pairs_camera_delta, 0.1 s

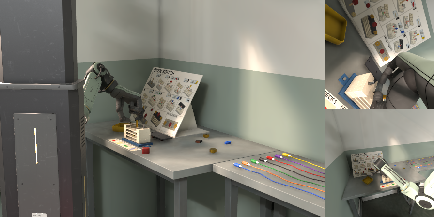R -123 57 2180, 26 95 -18, 85 -13 52, 11, tips 23 34 129, 24 76 131, 8 54 76, -14 52 68. Base. Camera 545, 0 -98 -19

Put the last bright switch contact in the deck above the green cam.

position x=+0 y=+3 z=+0 rotation rx=+0.1 ry=+0.0 rz=+0.1 grip=-11 thumb thumb_x=+0 thumb_y=+3 thumb_z=-1 index index_x=+1 index_y=-5 index_z=-2 middle middle_x=+0 middle_y=+0 middle_z=+0 ring ring_x=+0 ring_y=+0 ring_z=+0 | base forward=+0 left=+0 turn_left=+0.0
